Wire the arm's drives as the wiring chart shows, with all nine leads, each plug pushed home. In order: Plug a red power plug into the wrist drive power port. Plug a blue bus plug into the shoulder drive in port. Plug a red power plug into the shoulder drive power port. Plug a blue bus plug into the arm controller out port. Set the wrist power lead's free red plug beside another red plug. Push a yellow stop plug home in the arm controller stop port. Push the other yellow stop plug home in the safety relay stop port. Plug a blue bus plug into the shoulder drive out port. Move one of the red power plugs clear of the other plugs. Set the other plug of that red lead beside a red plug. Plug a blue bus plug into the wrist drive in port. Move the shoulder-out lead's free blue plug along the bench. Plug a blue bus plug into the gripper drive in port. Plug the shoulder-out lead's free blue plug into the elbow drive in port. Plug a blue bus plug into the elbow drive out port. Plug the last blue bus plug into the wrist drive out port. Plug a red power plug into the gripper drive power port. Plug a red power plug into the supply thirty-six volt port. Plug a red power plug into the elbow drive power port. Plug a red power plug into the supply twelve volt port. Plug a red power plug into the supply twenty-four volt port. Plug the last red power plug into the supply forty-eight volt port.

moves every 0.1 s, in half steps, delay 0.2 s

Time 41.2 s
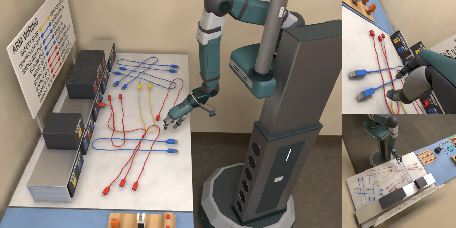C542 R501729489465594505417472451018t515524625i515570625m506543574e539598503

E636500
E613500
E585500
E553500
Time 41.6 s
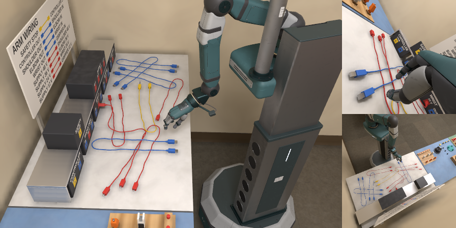C542 R501729489465594505417472451018t515524625i515570625m506543574e539598503

hold
hold
hold
hold
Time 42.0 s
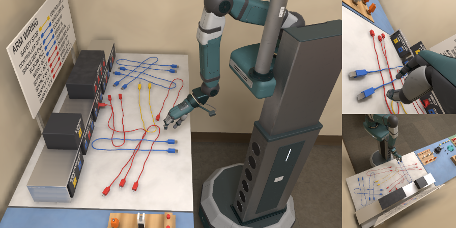C542 R501729489465594505417472451018t515524625i515570625m506543574e539598503

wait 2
R501496485500496500500t500497500i500502500
R502494468500492500500t500485500i500514500
R503494463501492502500t500482500i500518500
R502494468499492503500
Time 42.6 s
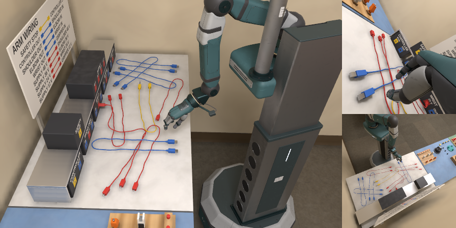C542 R502728488465594505418472450018t515524625i515570625m506543574e540598502

R502496480
R502498493
hold
hold
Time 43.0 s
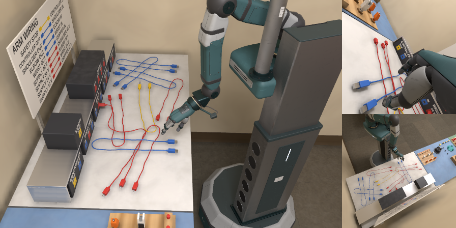C542 R502727481464593503421471446044t515507625i515588625m506543574e541597499

R496520489499498498500
R491542478499496498500
R487552475500496500500
R490552476500496500500
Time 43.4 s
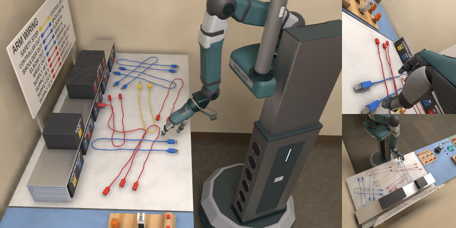C542 R502730480465594502421472446045t515506624i515588625m506543574e541599498

R495552485
R499550496
R501534521500504500500
R500516544500510500500
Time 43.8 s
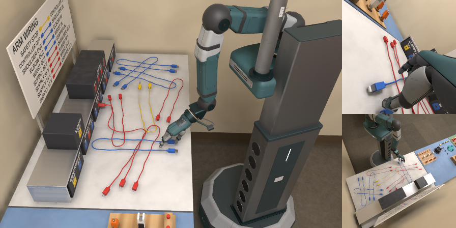C542 R500742476465594502422472444045t515506624i515588625m506543574e538610494

R500504557500512500500
R496500558500512500500
R487500557500514500500
R481500557500514500500
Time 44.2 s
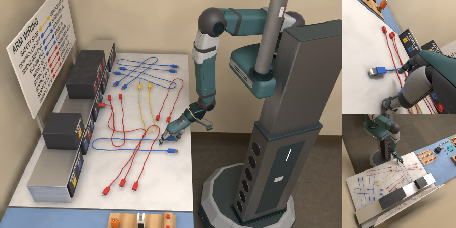C542 R499745485465594504419472449045t516506625i515588625m506543574e536615498

R474498557500514500500
R471500554500512500500
R465500547501512502500
R462496544501510502500
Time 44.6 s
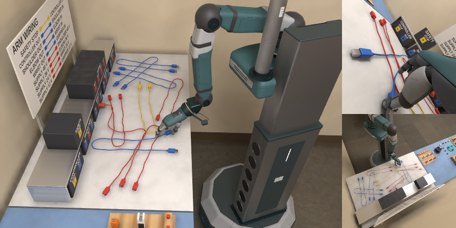C542 R495745496466594507414472458045t516506625i515588625m506543574e533615506

R470484531500508500500
R483474518
R494480508
hold
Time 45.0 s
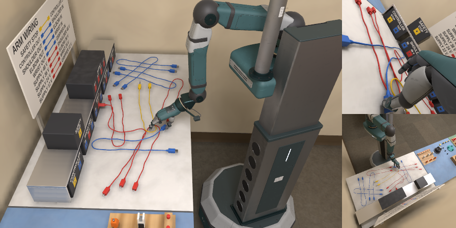C542 R488743504466594509411471464045t516506625i515588625m506543574e532613513

R499500503500500500500
hold
R500500500
hold
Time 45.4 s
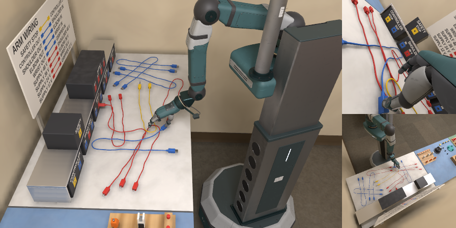C542 R487741505466594510411472464045t516506625i515588625m506543574e532611514

R501494502491508499500t499511500i500487500
R501486504475520494500
R502480506463530491500t500511500i500488500
R502480508459534490500t500509500
R502480508460534492500t500509500i500495500
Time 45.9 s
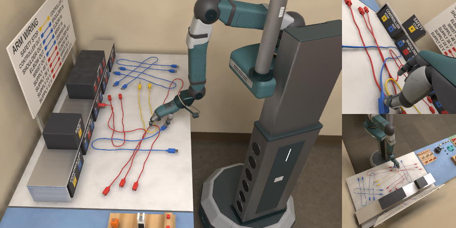C542 R488740505469595504408471473033t515513625i515579625m506543574e533610514

R502480508460534492500t500502500i500495500
R504480507460536492500t500503500
R505482509460536492500t501508498i501491498
R505482509460534492500t500502500i500498500
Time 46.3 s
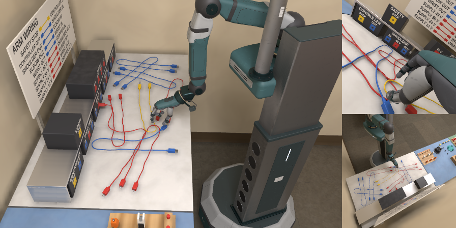C542 R488736505473595483404474505020t515522625i515572625m506543574e534606517

R504482507460534492500t501509498i501491498m500500499
R504482507460536492500t499498501i499503501m500500501
R504482507460536494500
R504486505469528495500
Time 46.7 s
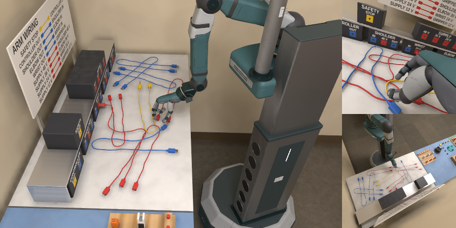C542 R489732506472588462408487536013t515527624i516567625m506543574e534602519

Rt500498500
R501498502497504499500
hold
R500500500500500500500
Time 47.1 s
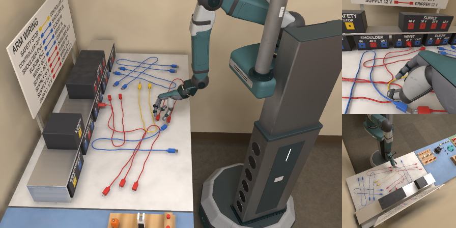C542 R490728506467580449416500555016t515525625i515569625m506543575e535600520

R503512501506496498500
R508530506513490494500
R511544509518486490500
R512550511520484489500
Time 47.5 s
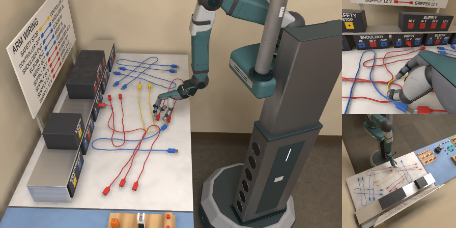C542 R490729506468581450416500554017t515525624i515569625m506543575e535601520

R512552511518486490500
R509552508512490492500
R504544505507494496500
R501534504
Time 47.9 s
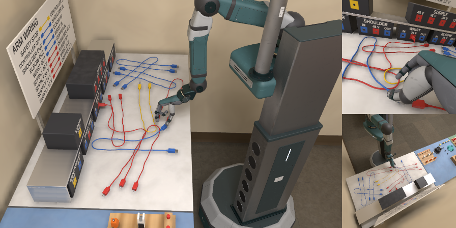C542 R493740509479589459411500545017t515525624i515569625m506543575e533607520

R501522502
R501510502
hold
hold
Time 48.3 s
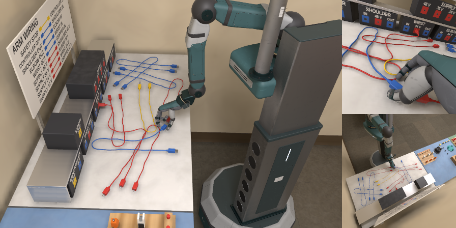C542 R493748509481590461409500543017t515525624i515569625m506543575e531614521

R502502499t500505500i499495500
hold
Rt500505500i500495500
Rt500504500i500493500
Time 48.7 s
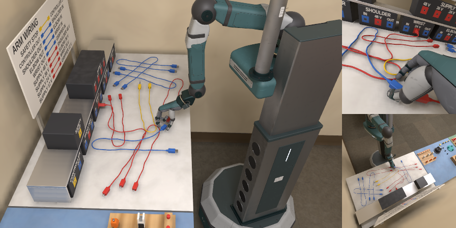C542 R493748509481590461410499543014t515527624i515568626m506543575e531614521

Rt500504500i501493500
Rt500504500i500497499
Rt500504500
Rt500504500
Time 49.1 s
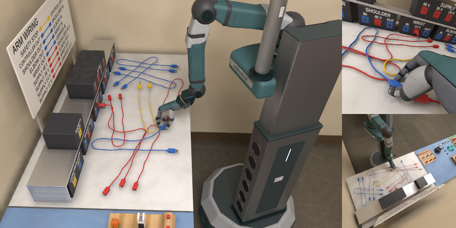C542 R493748510481590461410499543007t515532624i515564626m506543575e531614521

Rt500502499i500494499m500500499
Rt500502499i500493499m500500497
hold
Ri501494499m500500497
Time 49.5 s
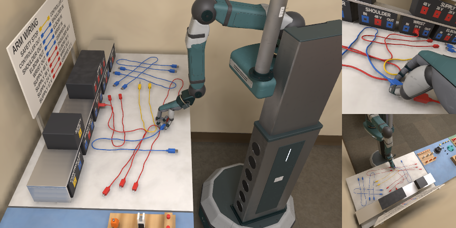C542 R493748509481590461410499543004t515534624i515564626m506543574e531614521

R502504499503498497500m500500497
R501504496516482492500
R500504494529466486500m500500498
R499506492535458486500i500495499
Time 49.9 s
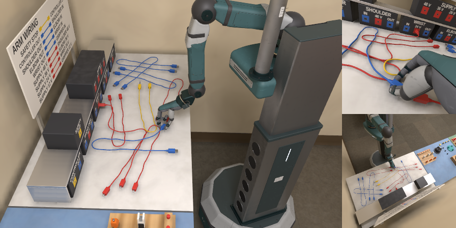C542 R493748510483591463409499541004t515534624i516562626m506543570e531614521

R499506490534456489500
R501506489535454493500t500503499m500500499
R503506489534452495500
R504508488535450497500
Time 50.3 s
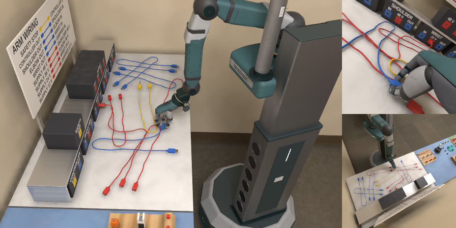C542 R493748510497599484401499512004t515533624i515561626m506543569e532609519

R506508487534450500500
R506508487533452504500
R506510487532452508500
R509510489533452510500
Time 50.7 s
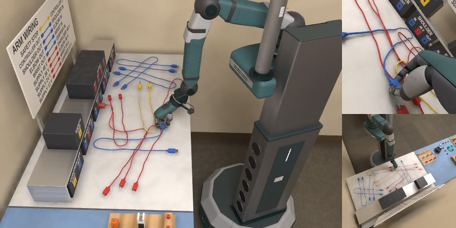C542 R493748509497600508403500476004t515533624i515561626m506543568e533608517

R510510491532454515500
R510510491533456517500
R512510492532456521500
R512510492533458525500
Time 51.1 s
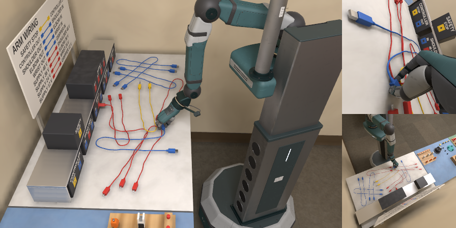C542 R493748509481594528416499445004t515533624i515560625m506543568e533609514

R513512494533462529500
R511512496532466534500
R511512496530470534500
R510510497520480523500
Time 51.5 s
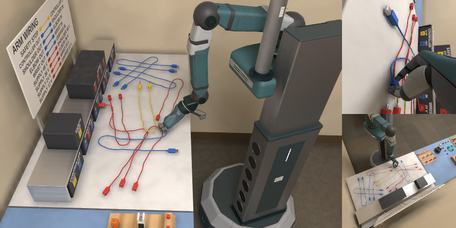C542 R493748508453579539436499424004t515533624i515560625m506543568e532615511

hold
hold
hold
Rt501512497i502489496
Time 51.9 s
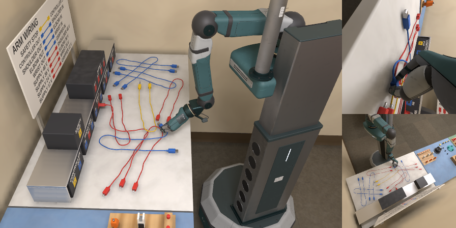C542 R494748508438567541445500417005t515533624i515561626m506543568e531622510

R504502499t503523492i504478491
R504484499t504532485i506469484m500501498
R502462499t504532485i506469484m500500497
R500448500i506469484
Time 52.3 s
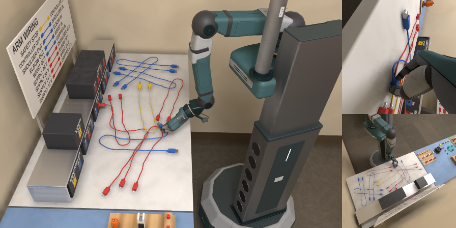C542 R494748508438567541445500417002t515535624i516560625m506543568e531622510

R500450500m500500497
R500470500
hold
Rm500501499
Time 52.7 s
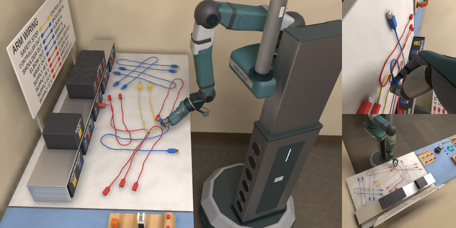C542 R494738508438567541445500417001t514536624i516560625m506544565e533613510

hold
R501496504
R508480512497504505500
R514464523494508508500
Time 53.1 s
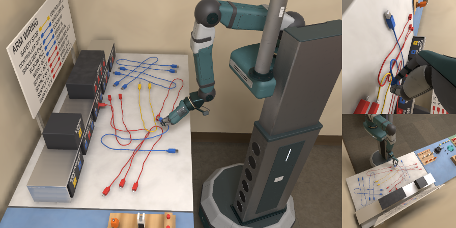C542 R494738508439567541445501417002t514536624i516560625m506545563e533611510

R519454532495510510500
R519450534495510510500
R519456532495510510500
R514464525497508509500
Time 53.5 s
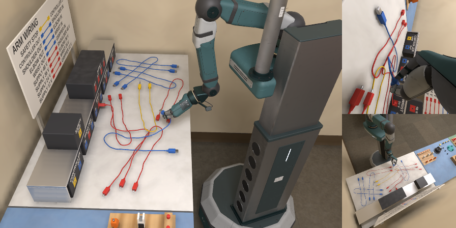C542 R497730513437565542440494420002t513536624i516560625m506545563e534607513

R508480516
hold
R501500502
hold
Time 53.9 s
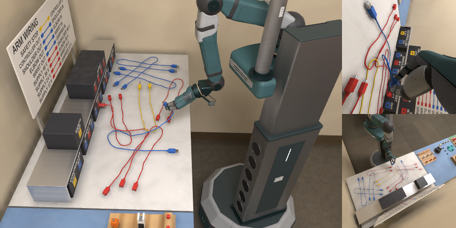C542 R499724517436563543437489423002t513536624i516560625m506545563e534603516

hold
B505500507
B514500521
B524501536
B533501549
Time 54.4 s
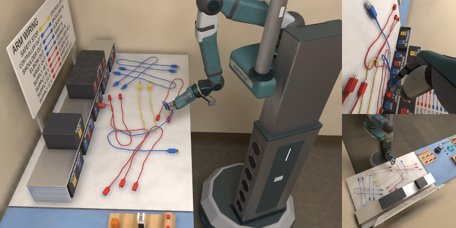C542 R499724517435563543439490422002t513536624i516560625m506545563e534603517

R499500498 B540502558
Rt507531485m500500499 B545503567
B549503573
R500500500500500500500 B550503573
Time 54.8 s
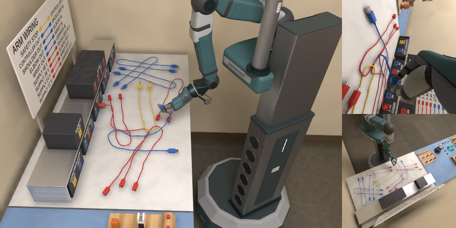C542 R494724512429563532451490413002t513536624i516560625m506545563e530603517

B549503572
B546503568
B540503560
B533502549
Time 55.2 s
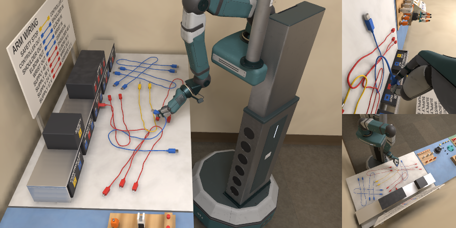C542 R489724504424563516471489405002t513536624i516560625m506545562e522603517

B525501535
R500500500 B515501520
B507501510
R502498500 B509501512
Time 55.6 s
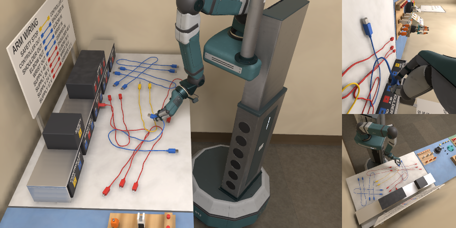C542 R486724499423563506484490402002t513536624i516560625m506545562e517603516

B519501525
Rt508530485 B532502539
B543502550
R498502499 B551503559
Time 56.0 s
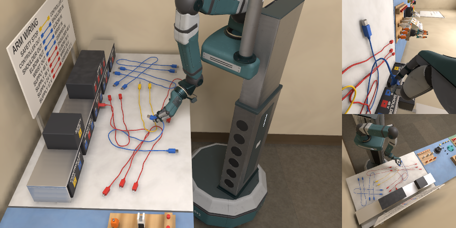C542 R485723497422563501490490401002t513536624i516560625m506545562e515603515

B556504568
R501500498 B559504571
B559504570
B555504567
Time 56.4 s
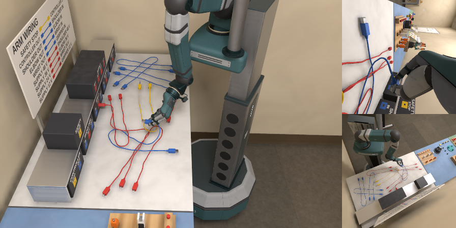C542 R480724491424563487509490401002t515536623i516560625m506545562e506603515

B549503560
B541502549
B531502536
R502500501 B519501523
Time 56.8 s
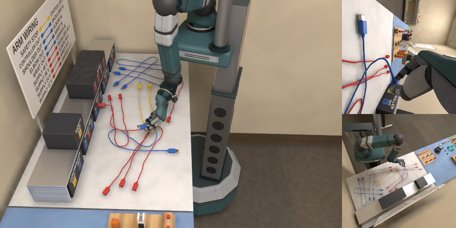C542 R475724484428563472528490404002t515536623i516560625m506545562e497603512

R502500501
hold
hold
hold
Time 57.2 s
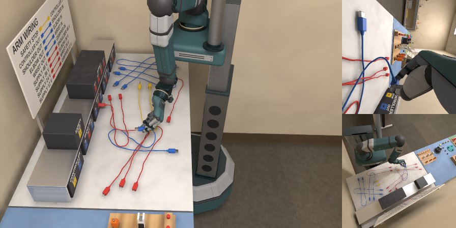C542 R473724482429563469532490406002t515536623i516560625m506545562e493603511

hold
hold
hold
hold
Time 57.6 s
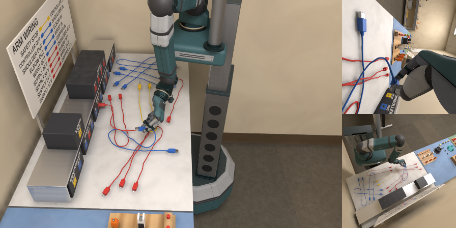C542 R474724482429563468533490406002t515536623i516560625m506545562e493603511

hold
R470506496498506499500
R439514488498514499500
R415520486497518497500
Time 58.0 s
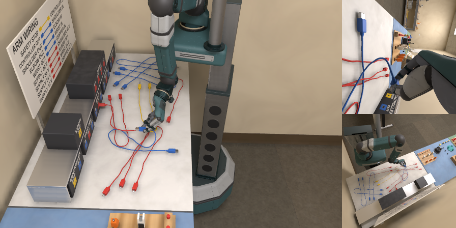C542 R474724481429563469532490406002t515536623i516560625m506545562e493603511

R405522486497520497500
R401522485497520497500
R401522485497518497500
R408520485498516499500
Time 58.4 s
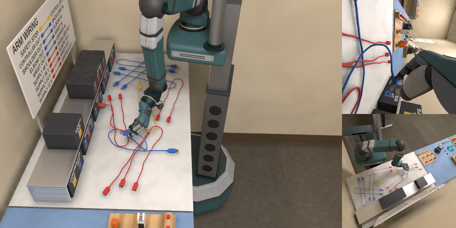C542 R455729478427564477519487403002t515536623i516560625m506545562e485607514

R417518488498514499500
R432514490498512499500
R450510495498508499500
R471504497498504499500
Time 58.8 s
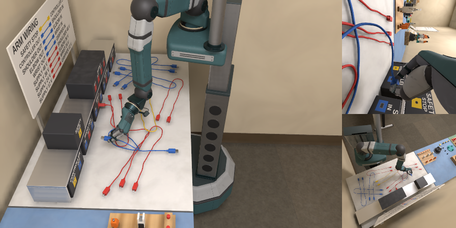C542 R437733475425565484508485401002t515536623i516560625m506545562e477612518

hold
R500500500
hold
R499504502500500500500
R492520501506500500500
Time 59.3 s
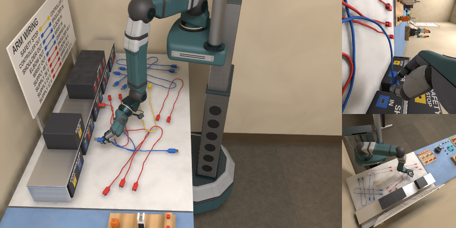C542 R431734474425565486505485401002t515536623i516560625m506545562e474614519

R482538500510500498500
R473544501511502496500
R469542503511502496500
R469524503507502498500
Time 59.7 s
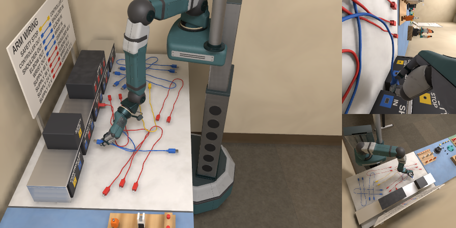C542 R430738474426566489505488401002t515536623i516560625m506545562e473617519

R473508501504504498500
R484500500
hold
Rt506530486
